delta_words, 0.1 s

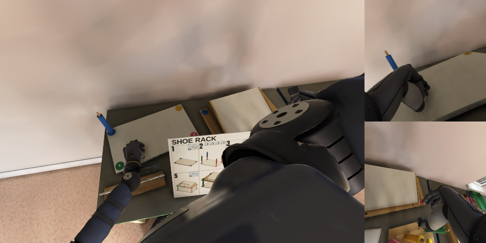R 437 518 390, -1 100 0, 34 0 94, 42, tips 14 18 124, 21 75 125, 4 76 125, -13 76 122, -27 77 109. L -194 723 335, 12 83 54, 39 47 -79, 0, tips 21 -44 80, 18 -48 125, 6 -43 74, -10 -40 66, -22 -38 60. Base. Head -40 56. Camera 766, 0 83 55, 100 0 0

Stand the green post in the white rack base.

R right 51 down 3 near 14 cw 3 tipright 1 open 1t500500500i500500500m500500500r500500500l500500500 L right 0 tipaway 0t501499501i500500500m500500500r500501500l500500500
